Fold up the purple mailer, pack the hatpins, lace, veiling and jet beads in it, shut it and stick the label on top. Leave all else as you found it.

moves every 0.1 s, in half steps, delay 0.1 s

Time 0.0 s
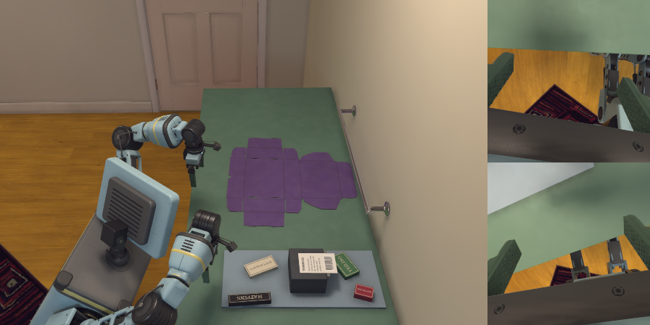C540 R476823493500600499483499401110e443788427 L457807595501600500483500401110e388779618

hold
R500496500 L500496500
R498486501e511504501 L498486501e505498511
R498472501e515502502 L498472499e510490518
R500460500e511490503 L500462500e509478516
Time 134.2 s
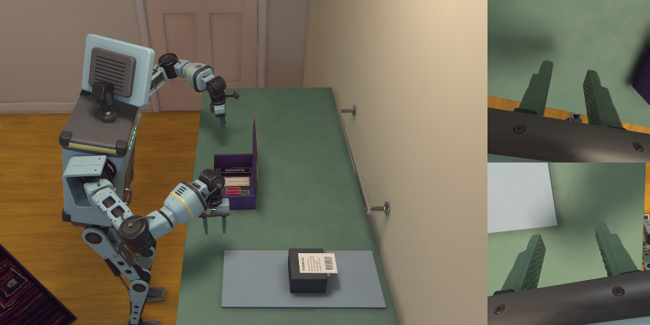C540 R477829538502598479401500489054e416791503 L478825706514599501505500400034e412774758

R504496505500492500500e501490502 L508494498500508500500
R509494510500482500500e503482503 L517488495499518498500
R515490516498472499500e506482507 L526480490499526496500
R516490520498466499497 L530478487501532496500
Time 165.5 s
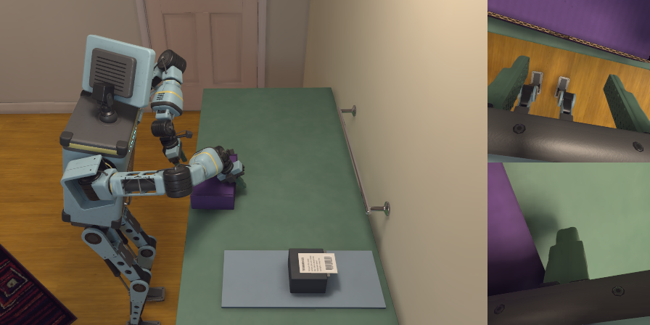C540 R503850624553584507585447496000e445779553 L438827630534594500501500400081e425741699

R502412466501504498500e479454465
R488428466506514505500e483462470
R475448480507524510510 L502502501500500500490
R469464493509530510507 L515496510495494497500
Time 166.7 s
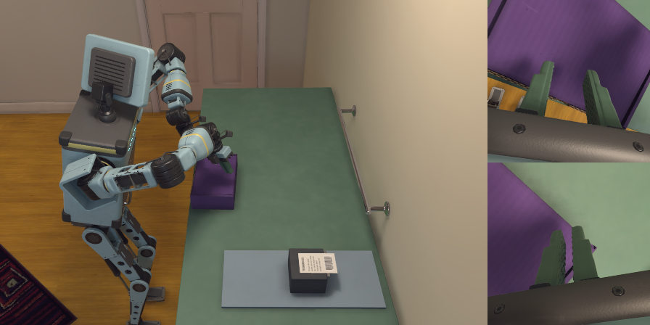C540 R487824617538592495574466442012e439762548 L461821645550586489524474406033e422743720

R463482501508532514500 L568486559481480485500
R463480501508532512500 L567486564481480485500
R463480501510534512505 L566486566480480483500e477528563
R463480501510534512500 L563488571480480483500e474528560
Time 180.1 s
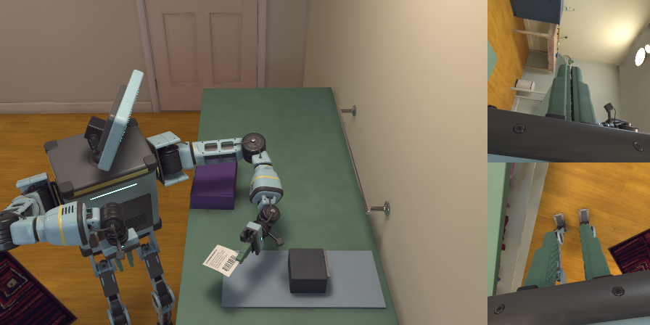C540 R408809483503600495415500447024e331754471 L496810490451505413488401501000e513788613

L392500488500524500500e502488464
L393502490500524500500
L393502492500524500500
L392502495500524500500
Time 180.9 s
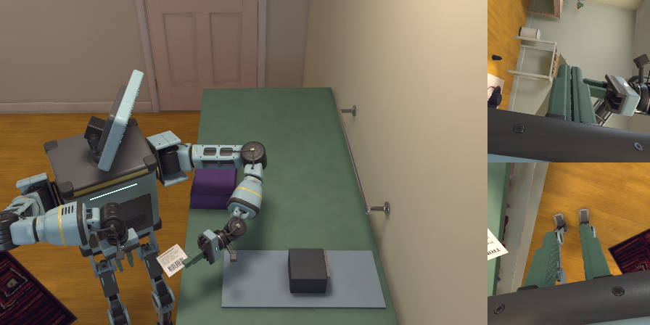C540 R408809483503600495415500447024e331754471 L452811487425506434489401504000e513786596

hold
L502500499
hold
hold
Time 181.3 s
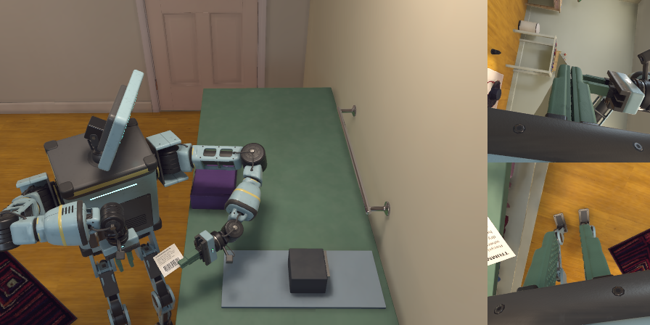C540 R408809483503600495415500447024e331754471 L450811487424505436489401504000e513786594

hold
B499501502
B497503509
B494506519
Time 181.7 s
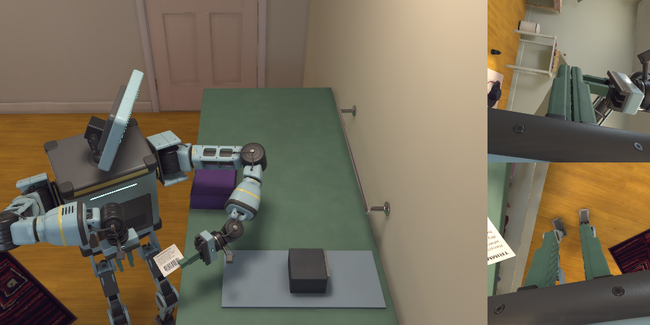C540 R409809483503600496415500447024e331754471 L450811487424506435489401504000e513786595

B490509530
B487512539
B484515548
B481518556
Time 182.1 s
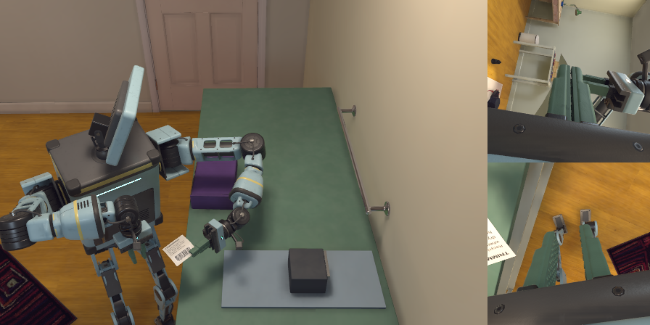C540 R419809493503600496421500439024e341754473 L460811501431505428489401503000e512786611

B478520564
B476521569
B474522574
B473523578
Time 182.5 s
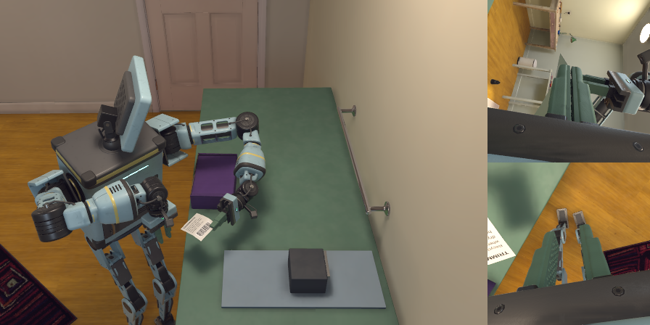C540 R438809516504600497434500425024e364754481 L476811532446505416489401501000e506786648

B472524581
B472525582
B472524581
B473524580
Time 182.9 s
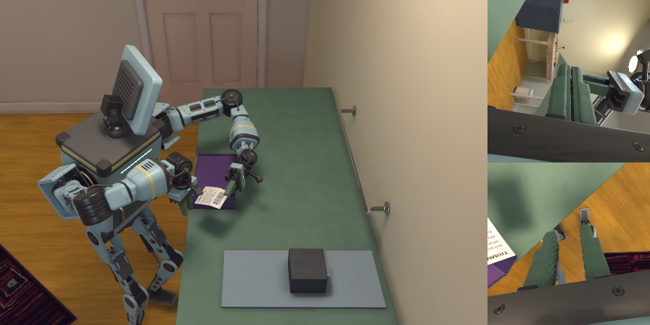C540 R453809550505600498454500411024e389754498 L487811574467505406489401498000e488786693

B473523578
B475522574
B477521568
B479519562
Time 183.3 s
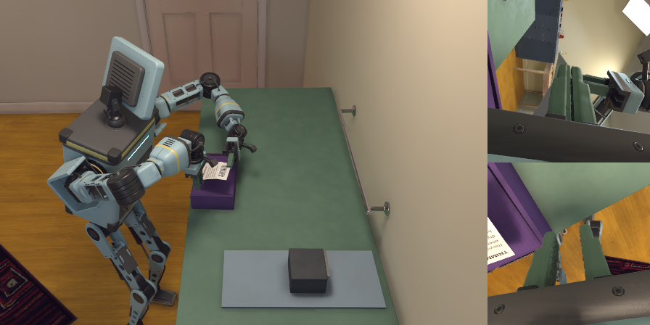C540 R460809584505600499475500403024e410754519 L487811615490505401489401496000e461786732

B481517555
B484514546
B488511537
B491509528
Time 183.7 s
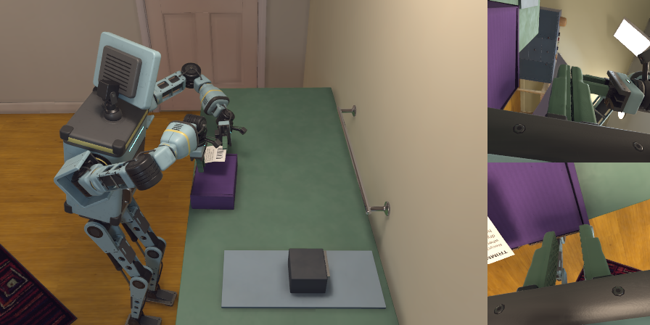C540 R460809607505600499491500400024e422754537 L482811643505505400490401494000e437786756

B494506518
hold
hold
hold
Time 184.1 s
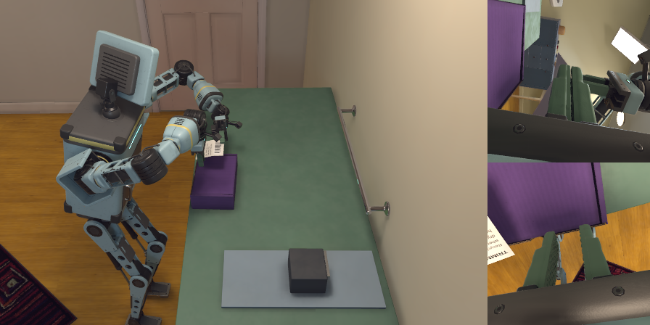C540 R459809614505600500495500400024e425754544 L480811650510505401490401494000e427786763

hold
hold
hold
hold
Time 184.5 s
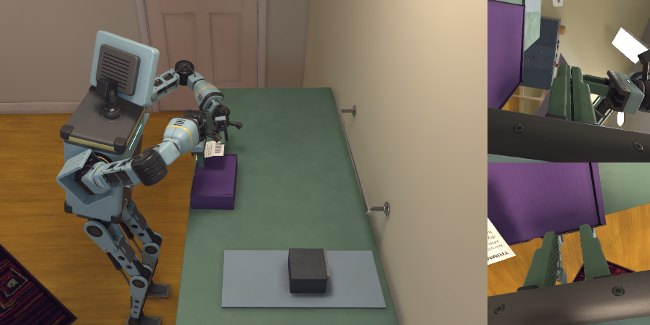C540 R460809613505600500495500400024e425754543 L480811650509505401491401494000e427786762

hold
L506516498
R499502504 L510534497
R500510521 L515554495500498500500
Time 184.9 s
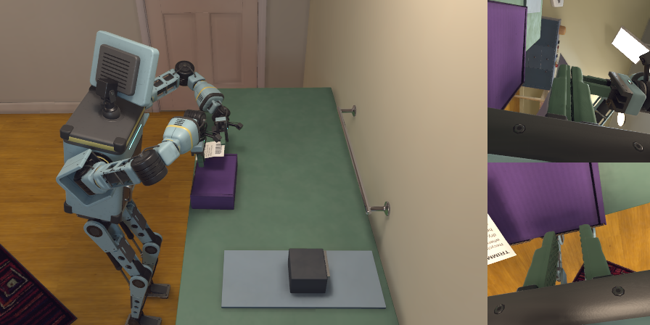C540 R459809613505600500495500400024e425754543 L481813650509506401491401494000e428787762

R500520544 L519564494
R502534568 L520572498
R500542584 L520568503502498499500
R500546592500498500500e528512581 L516554504
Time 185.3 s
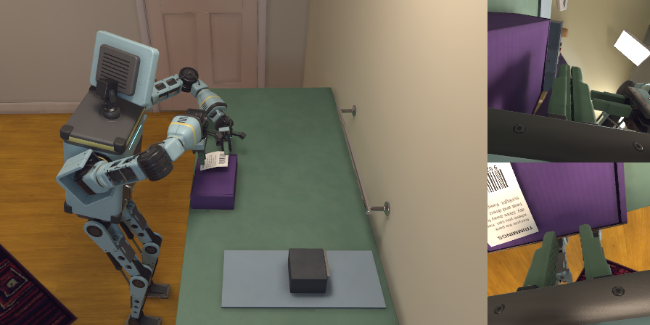C540 R460815624505600500495500400024e429755550 L485827649510505401491401494000e432794759

R498546590e523512585 L509536503
R498554584 L505518503
R499558575
R500558550
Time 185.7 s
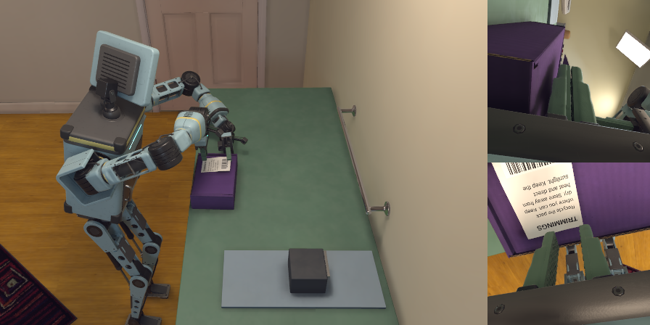C540 R460825643505600499496500400024e434758568 L487833649511506401490401493000e433798757

R502544527 L500502500
R501524510
hold
hold
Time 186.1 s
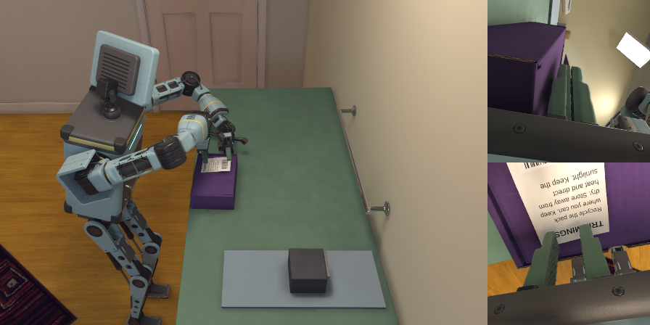C540 R460833648505600500496500400024e437764576 L487834649511506401490401493000e433798757

L500500500
R502504499
R502524499
R500544500
R500546500e506518505
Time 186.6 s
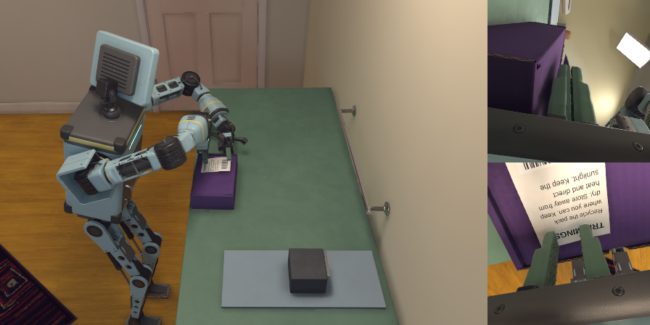C540 R460835648505600500496500400024e437765575 L487833649511506401490401493000e433798757

R500536500e504512505 L500498500500500500510
R500522500 L500494500
R498518501 L498496501
L502496501
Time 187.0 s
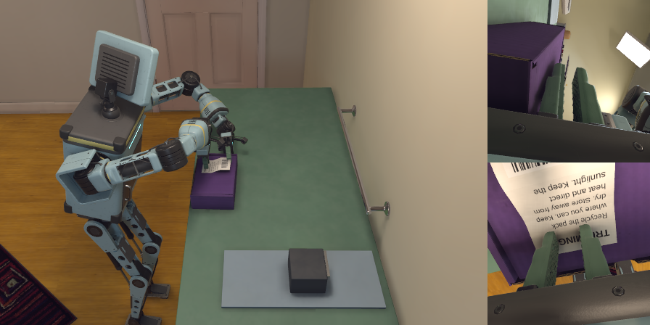C540 R460841648506600500496500400024e438767576 L487833649511506401490401493010e433798757

L511496501
L525496501
R500514500 L543494504
R500496500 L566488518
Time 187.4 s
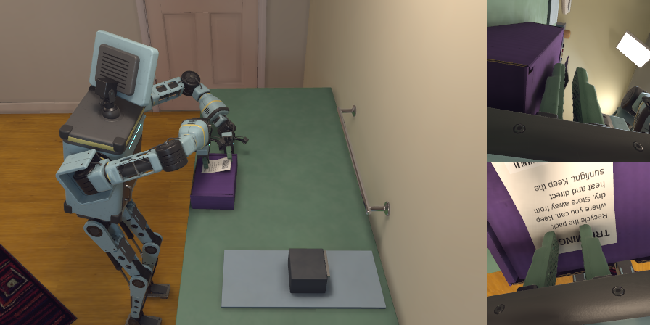C540 R460841648506600500496500400024e438767576 L488833649510506401491401493011e434798756

R508478500 L573488528
R540474501 L579484529
R564488498 L577484521
R551520497 L562492513
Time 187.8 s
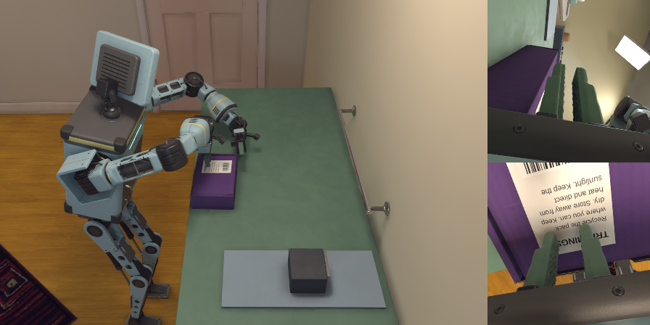C540 R464838648506600500496500400024e438767576 L503830654511506401490401493010e439796750

R525536499e507522510 L547496509
R506528500e504510505 L525496505
R500514500e501502502
R502498499
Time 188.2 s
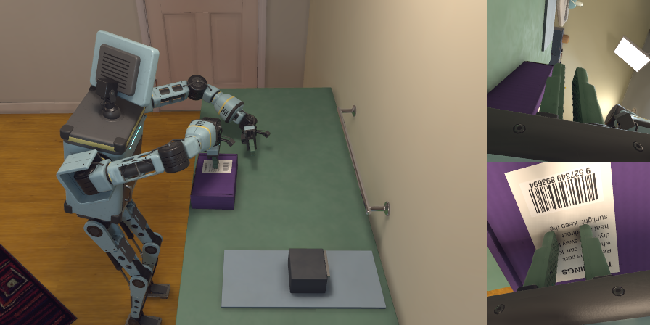C540 R471841648506600500496500400024e439771578 L513828655511506401491401493010e443796744

R508480500
R539476499
R564488498500500500500 L498498501499500498500
R552520499
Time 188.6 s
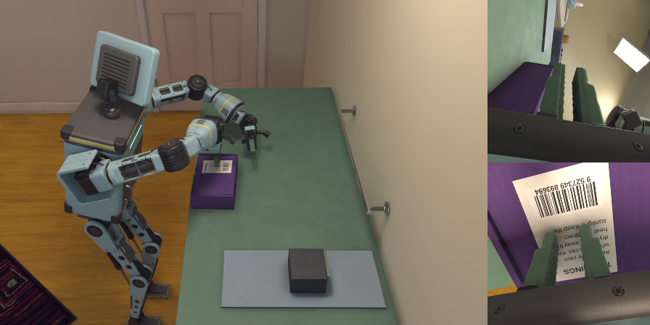C540 R475838648506600500496500400024e439770579 L514828656511506401491401493010e443796744

R525538499
R506530500
hold
hold
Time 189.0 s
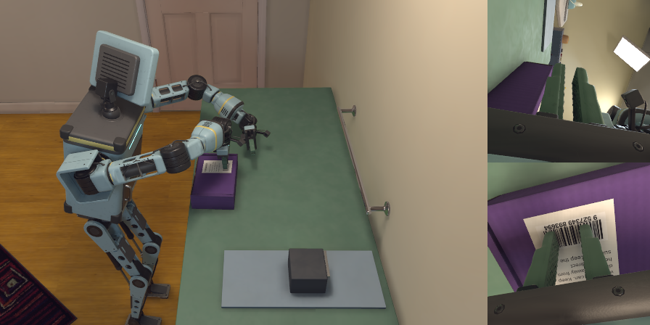C540 R481841647505600500496500400024e440775582 L513828656511506401490401493010e443796744

hold
hold
hold
hold
hold
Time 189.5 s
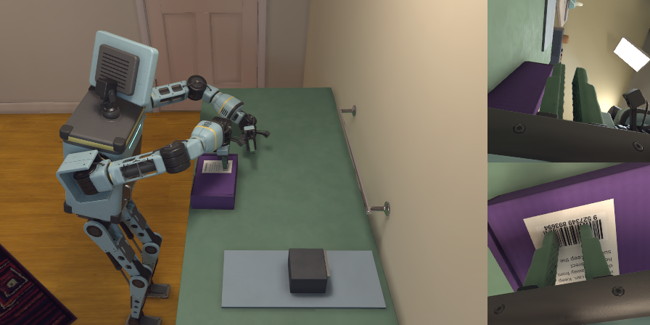C540 R481841647505600500496500400024e440775582 L513828656511506401490401493010e443797744

L506500500
hold
L504500501
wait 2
R500498500e498488499 L504492507500500500513
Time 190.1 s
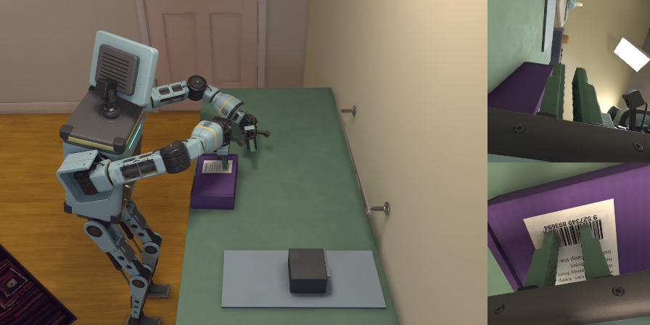C540 R481841647505600500496500400024e440775582 L514828656511506401490401493010e443797744

R497472497500500500520 L504486513500500500536
R482442482 L502476522
R464428463501500498540 L500470527500500500537
R454436449500500500529 L498472528e492478509
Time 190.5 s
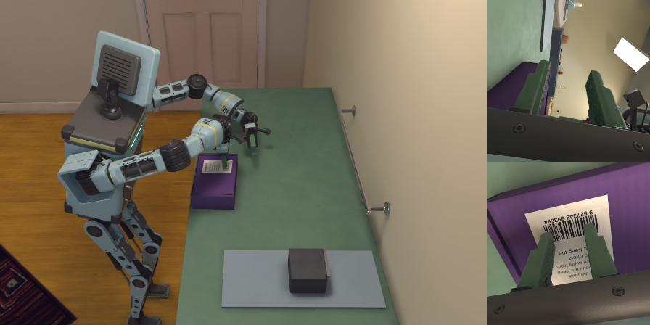C540 R480835646505600499496500400039e439770580 L515825659511506401490401493047e443795746

R450446444500500500539 L500474527500500500533
R450450444 L502472529
R451456446501500502522e475460437 L502480529501500502521
R460464458e478468452 L501480523
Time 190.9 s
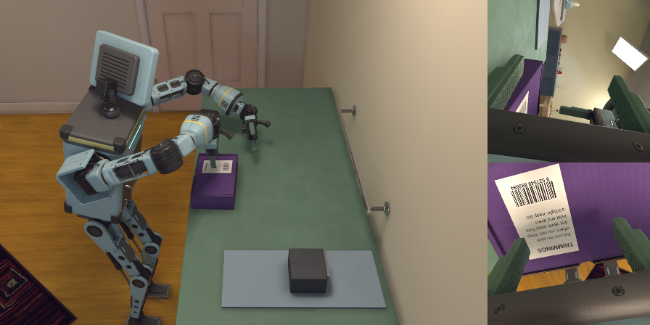C540 R470822635506600500496500400093e435761565 L514819665511506401490401493093e440791748

R472474471e485482469 L500484515
R485486486e494494485 L500492508
hold
hold
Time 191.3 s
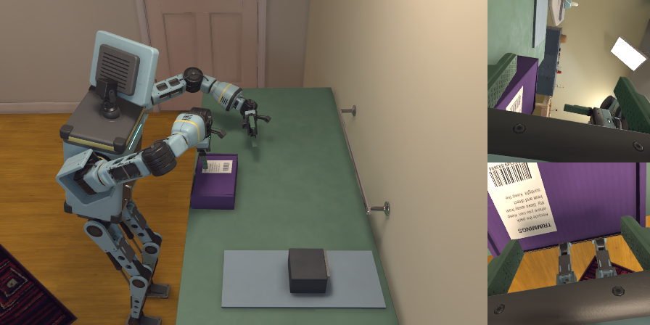C540 R463816628506600500496500400104e431755557 L514815668511506401490401493105e439789750

hold
hold
hold
L499502498
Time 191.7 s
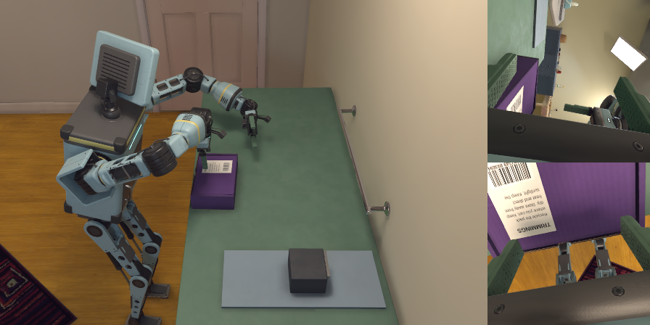C540 R463816628505600500496500400104e431756557 L514815668511506401490401493105e439789750

L498504499
hold
hold
hold
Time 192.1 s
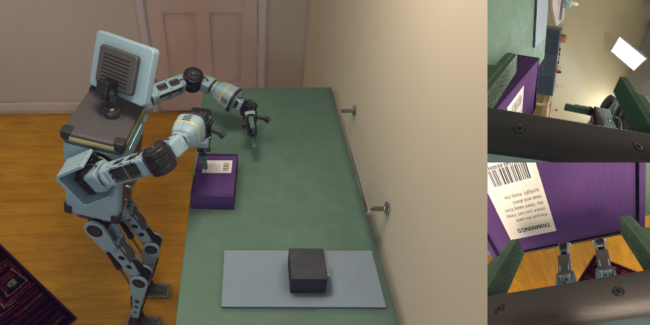C540 R463816628505600500496500400104e431756557 L514816668511506401490401493105e439789750

hold
hold
hold
hold
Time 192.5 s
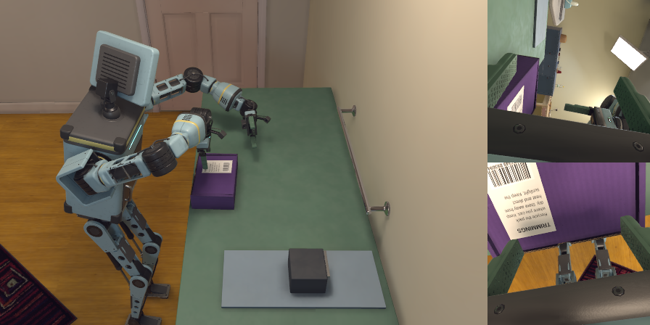C540 R463816628505600500496500400104e431756557 L514816668511506401490401493105e439789750

hold
hold
hold
hold
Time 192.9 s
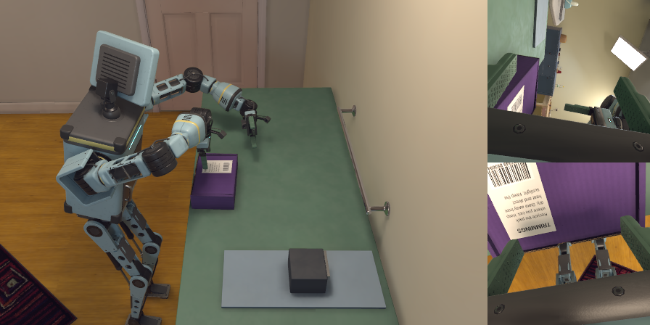C540 R463816628505600500496500400104e431756557 L514816668511506401490401493105e439789750

done
